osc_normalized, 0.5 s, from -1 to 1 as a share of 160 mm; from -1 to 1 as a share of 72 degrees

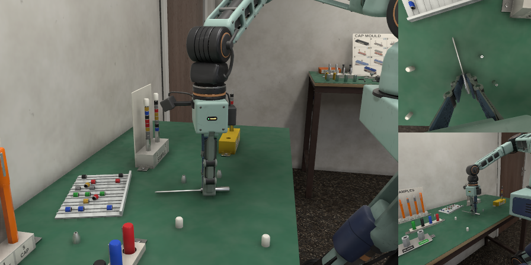R 408 34 20, 0 -1 -100, 27 -96 1, 20. Base. Camera 298 717 340, 18 -94 -29, -98 -18 0

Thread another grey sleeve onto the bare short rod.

[0.209, 0.034, 0.137, 0.001, 0.000, -0.007, 0.80, 0.000, 0.000, 0.000]
